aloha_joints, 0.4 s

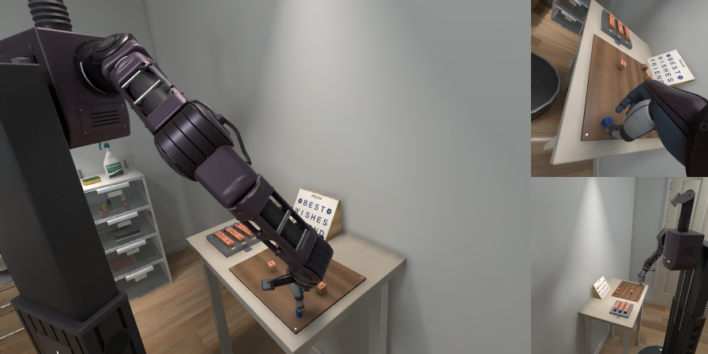R joints -51 52 5 60 -30 44 52, 89 -481 42, 0 0 -100, 86 51 0, 13, tips 13 21 104, 13 57 105, 5 37 62, -9 34 55, -18 33 50. Torso joints 893. Base. Camera -355 -658 491, 85 42 -30, 41 -91 -11
[-0.885, 0.905, 0.087, 1.052, -0.525, 0.776, 0.916, 0.16, 0.013, 0.021, 0.104, 0.013, 0.057, 0.105, 0.005, 0.037, 0.062, -0.009, 0.034, 0.055, -0.018, 0.033, 0.050, 0.893, 0.000, 0.000, 0.000]

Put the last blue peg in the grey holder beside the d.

[-0.802, 0.881, 0.042, 0.967, -0.544, 0.806, 0.895, 0.07, 0.013, 0.026, 0.104, 0.013, 0.052, 0.105, 0.005, 0.037, 0.062, -0.009, 0.034, 0.055, -0.018, 0.033, 0.049, 0.893, 0.000, 0.000, 0.000]
